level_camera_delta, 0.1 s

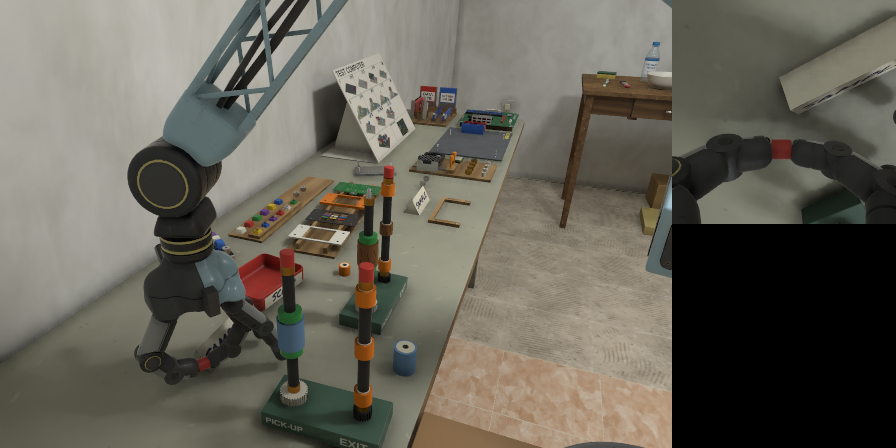R -178 467 527, 0 100 -1, 81 1 59, 12, tips 0 -21 158, 30 101 173, 0 15 160, -30 102 173. Camera 499, 0 43 90, 100 0 0

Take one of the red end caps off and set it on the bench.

R505460505500500500488t500503499i500499500m500495497r500499501
